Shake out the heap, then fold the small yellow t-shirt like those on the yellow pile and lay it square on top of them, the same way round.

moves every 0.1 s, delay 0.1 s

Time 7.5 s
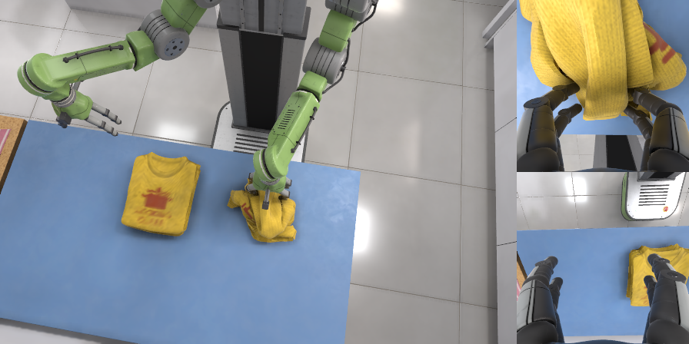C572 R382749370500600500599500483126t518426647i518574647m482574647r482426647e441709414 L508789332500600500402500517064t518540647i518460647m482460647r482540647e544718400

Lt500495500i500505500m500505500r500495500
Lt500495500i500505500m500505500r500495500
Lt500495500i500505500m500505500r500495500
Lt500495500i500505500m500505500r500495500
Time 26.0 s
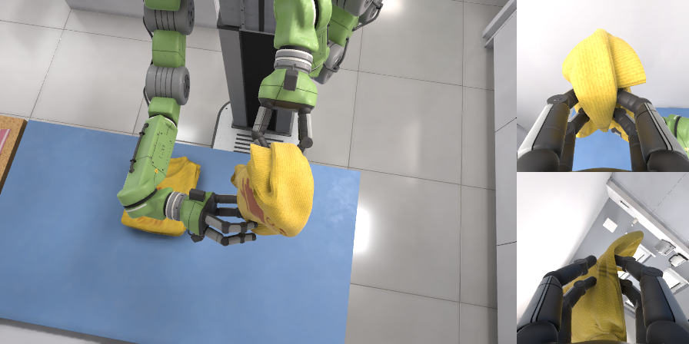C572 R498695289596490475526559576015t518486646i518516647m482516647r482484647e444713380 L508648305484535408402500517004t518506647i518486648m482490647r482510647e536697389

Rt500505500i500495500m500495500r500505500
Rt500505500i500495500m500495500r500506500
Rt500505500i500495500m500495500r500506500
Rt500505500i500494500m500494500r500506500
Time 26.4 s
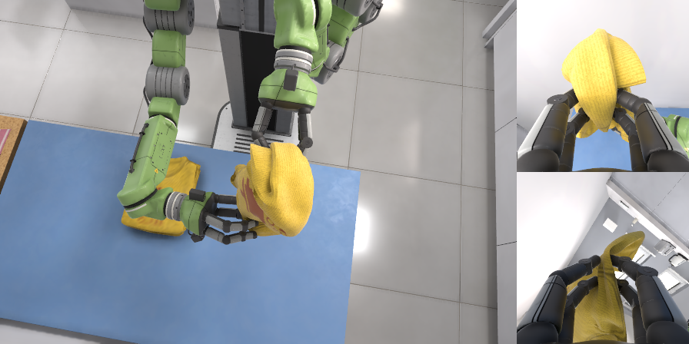C572 R498695289596490475526559576003t518492647i518511647m482511647r482489647e444713380 L508648305484535408402500517004t518506647i518486648m482490647r482510647e536697389

Rt500505500i500494500m500494500r500506500
Rt500506499i500493499m500494499r500506499
Rt500501499i500498499m500492499r500508499
Rt500506497i500491496m500492496r500509496
Rt500515493i500478489m500479489r500521489
Rt500523487i500467480m500467479r500533479
Rt500525485i500463476m500463475r500537475
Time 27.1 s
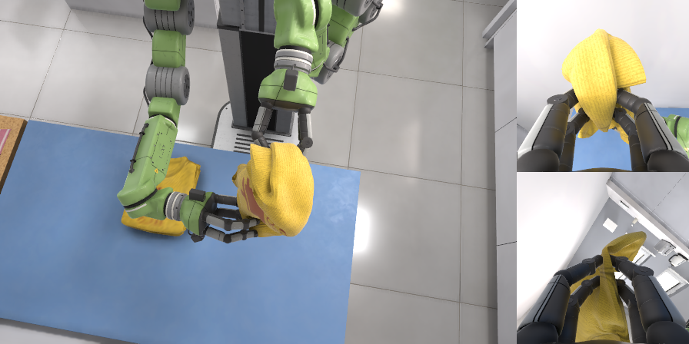C572 R498695289596490475526559576000t518495647i518509648m482508648r482492648e444713380 L508648305484535408402500517004t518506647i518486648m482490647r482510647e536697389

Rt500525485
Rm500464476r500536476
hold
hold
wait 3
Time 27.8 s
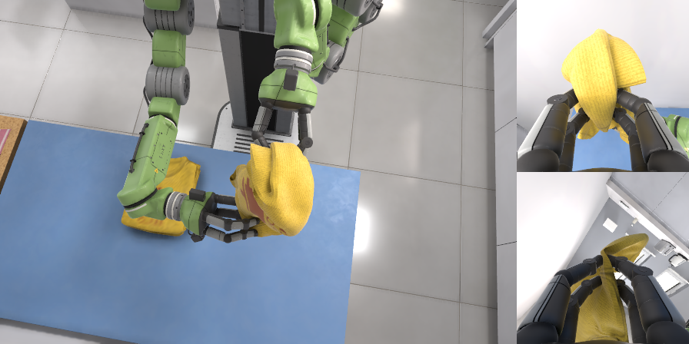C572 R498695289596490475526559576000t518496647i518508647m482507647r482493648e444713380 L508648305484535408402500517004t518506647i518486648m482490647r482510647e536697389

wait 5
Rm500465477
hold
hold
Lt500481489i500530484m500528484r500473484
Lt500508499i500502497m500499497r500501497
Lt500533501i500471500m500467501r500533501
Lt500539500i500461499m500460500r500542499
Lt500537499i500459499m500458499r500543499
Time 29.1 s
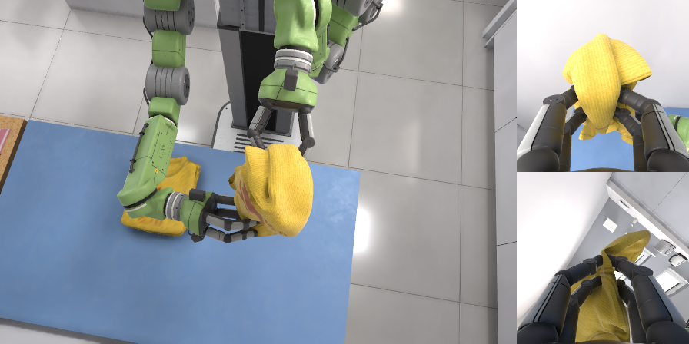C572 R498695289596490475526559576000t518496647i518508647m482507647r482493648e444713380 L508648306484535408402500517050t518533649i518467648m482468648r482532648e536697389

Lt500522498i500479499m500478498r500522498
Lt500510499i500493499m500492499r500508499
Lt500503500
Lr500499500
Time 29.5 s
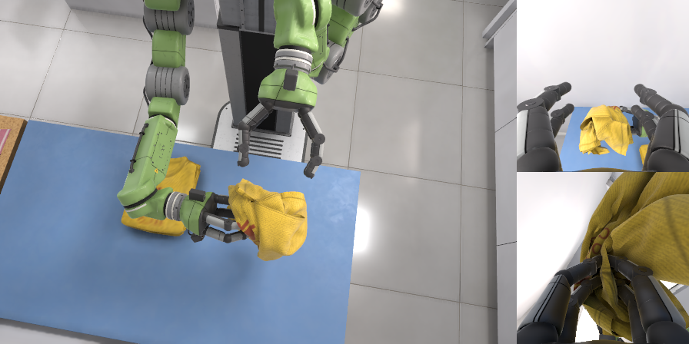C572 R498695289596490475526559576000t518496647i518508647m482507647r482493648e444713380 L508648305484535408402500517091t518554647i518447647m482447647r482554647e536697389

Lt500499500
hold
hold
hold
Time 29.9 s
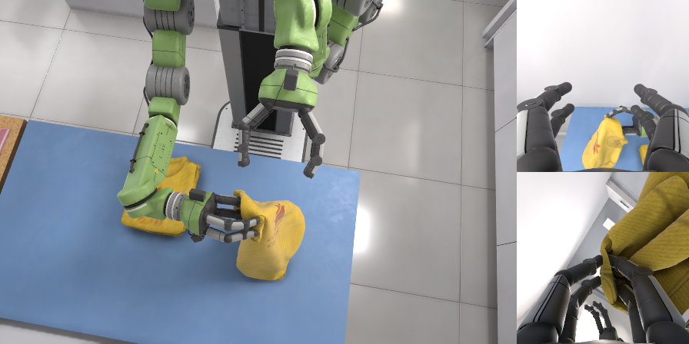C572 R498695289596490475526559576000t518496647i518508647m482507647r482493648e444713380 L508648306484535408402500517090t518553647i518447647m482447647r482553646e536697389

hold
hold
hold
hold
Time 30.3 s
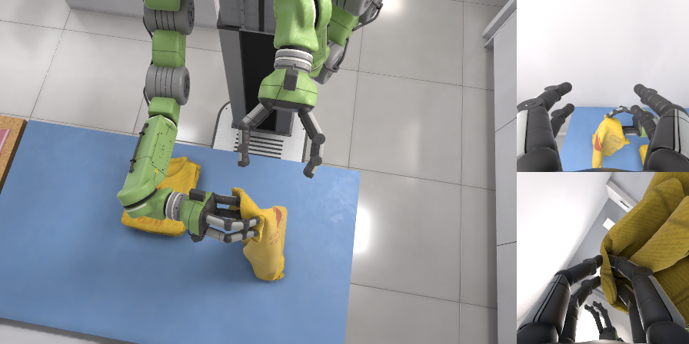C572 R498695289596490475526559576000t518496647i518508647m482507647r482493648e444713380 L508648305484535408402500517090t518553647i518447647m482447647r482553646e536697389

hold
hold
hold
hold
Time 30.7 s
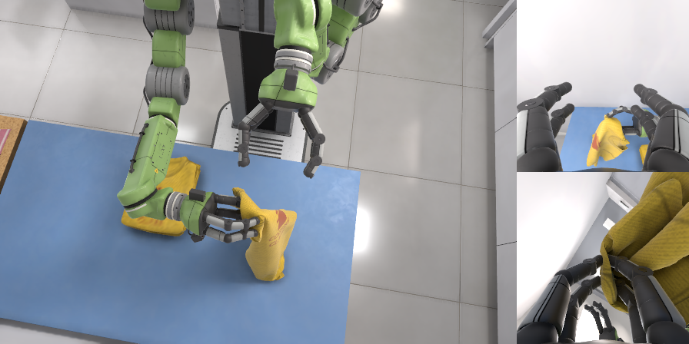C572 R498695289596490475526559576000t518496647i518508647m482507647r482493648e444713380 L508648306484535408402500517090t518553647i518447647m482447647r482553646e536697389

hold
L504499502500498500500
Re500499499 L512499502500496500500e499503496
L517499502499495500500
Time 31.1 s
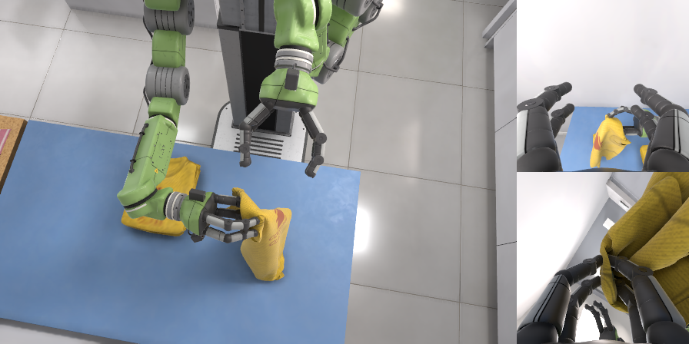C572 R498695289596490475526560576000t518496647i518508647m482507647r482493648e444713380 L511648306486535407401500515090t518553647i518447647m482447647r482553646e536698388

L517498501499494500500
R497494503503502502500 L517498502500494500500
R492487505508506504500 L518498502500494500500
R489483507510508504500 L518497503500494500500
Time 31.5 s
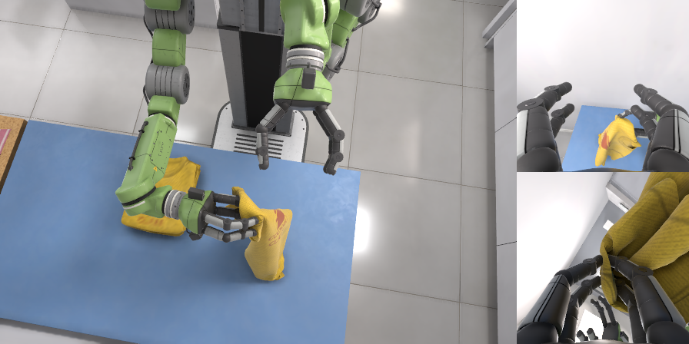C572 R496693289595494471527556578000t518496647i518508647m482507647r482493648e444713383 L519648305494534406400500506090t518553647i518447647m482447647r482553646e537698388

R489481508511508504500 L517497503500494500500
R488481508511508504500 L518499501500494500500
R488482506511509505500 L519501499500494500500
R489483506512509505500 L520502497499494500500
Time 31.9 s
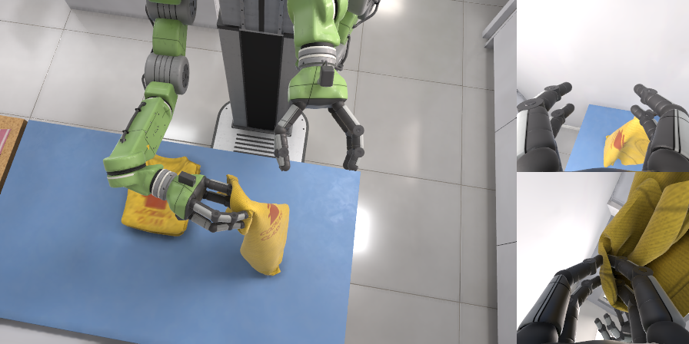C572 R490685292591506458535544583000t519496647i518508647m482507647r482493648e444711388 L527647305502534406400500498090t518553647i518447647m482447647r482553646e538698389

R489482506512508505500 L521501497499494500500
R489482506511508505500 L521501498499494500500
R489482507511508505500 L520502498500494500500
R489482507511508504500 L520501498500494500500
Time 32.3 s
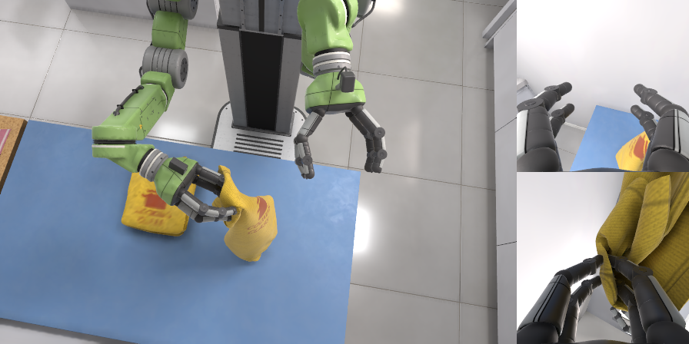C572 R485678294584521450543532584000t519496647i518508648m482507647r482493648e443707390 L536648303510533406401500489090t518553647i518447647m482447647r482553646e540699388

R488481507511509504500 L521501498499493499500
R490479507508508506500 L521501498499493499500
R494476508502506508500 L521501498499494500500
R496474509499505510500 L521502498499494500500
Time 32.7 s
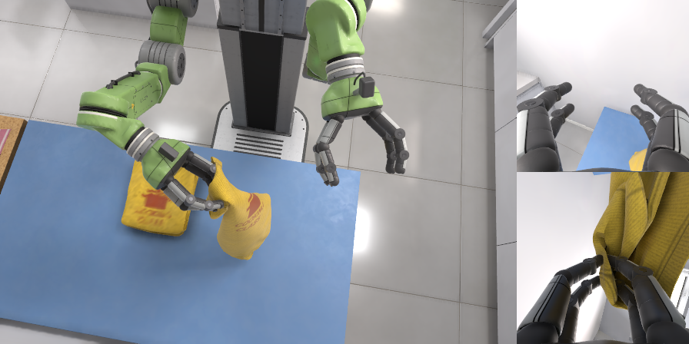C572 R481670296575533443550528582000t519496647i518508647m482507647r482492648e443701388 L545649302519532407402500480090t518553647i518447647m482447647r482553646e541700387

R496473510498505510500 L521502498500494500500
R496473510497505510500 L521501498500494500500
R496474510498505510500 L520501498499494500500
R496474510498505510500 L520501498499494500500
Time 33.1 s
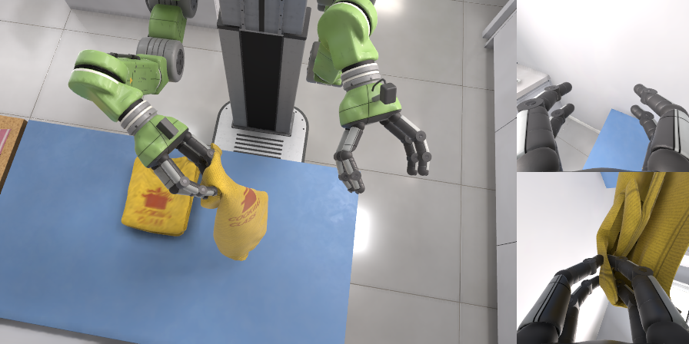C572 R479659300565542436551538577000t519496647i518508648m482507647r482492648e444694386 L555650300527532409404500471090t518553647i518447647m482447647r482553646e543701386

R495473510498505510500 L521501498499494499500
R495473510498505510500 L521502498500494500500
R496474509498505510500e503488498 L520502498500494500500e501511468
R497481506498504507500 L515501498499495500500
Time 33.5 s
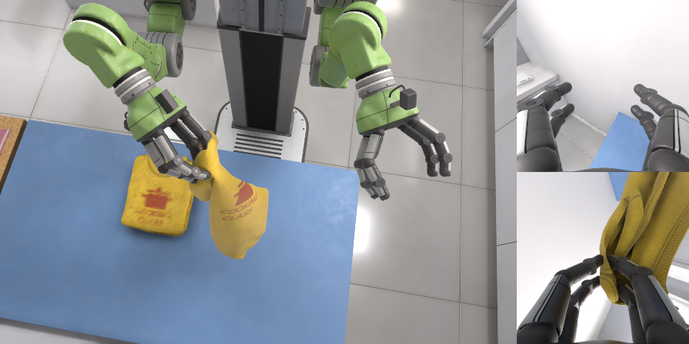C572 R476647304553549430550548572000t519496647i518508647m482507646r482493648e446685384 L564651299535531412407500463090t518553647i518447647m482447647r482553646e544704380

R499492501500502503500 L507500497
hold
hold
hold
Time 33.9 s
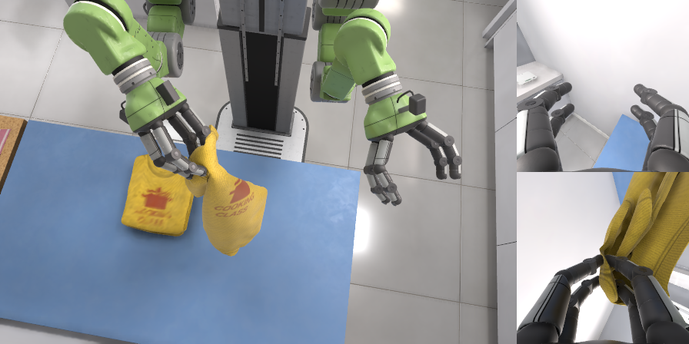C572 R476646304550550429550549571000t519496647i518508647m482506646r482493648e446683382 L566651298537531412408499461090t518553647i518447647m482447647r482553646e544705377

hold
hold
R500500501 L499499501
L499499501
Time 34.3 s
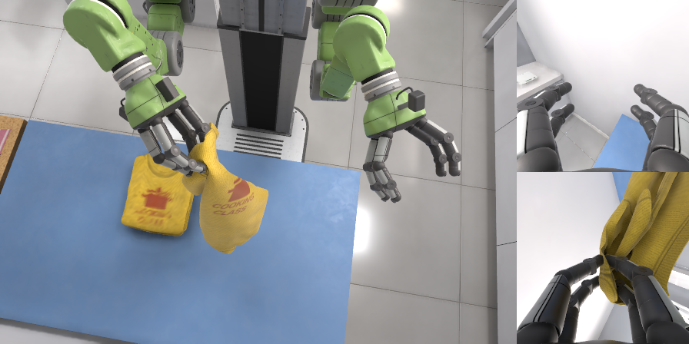C572 R476646304550550429550550571000t519496647i518508647m482506646r482493648e446683382 L566651299537530412408499461090t518553647i518447647m482447647r482553646e544705377

hold
hold
hold
hold
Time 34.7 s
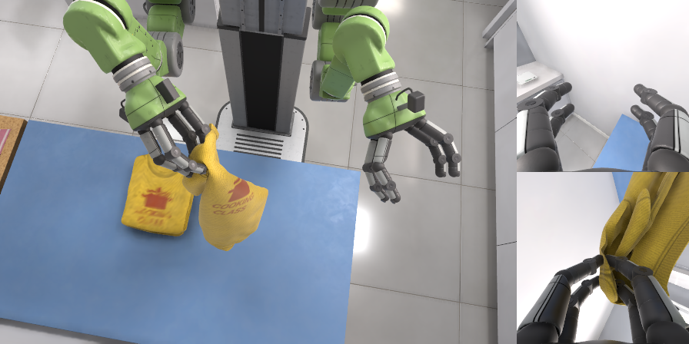C572 R476646304550550429550549571000t519496647i518508647m482506646r482493648e446683382 L566651299537531412408499461090t518553647i518447647m482447647r482553646e544705377

hold
hold
hold
hold
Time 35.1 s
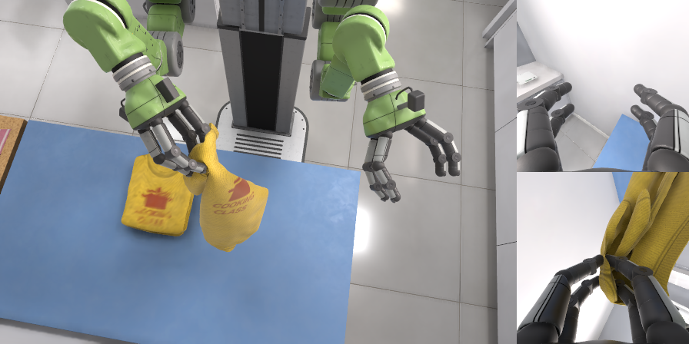C572 R476646304550550429550549571000t519496647i518508648m482506646r482493648e446683382 L566651299537531412408499461090t518553647i518447647m482447647r482553646e544705377

hold
hold
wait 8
R497500500500504505500e504498493
R495501497501507509500e508497489
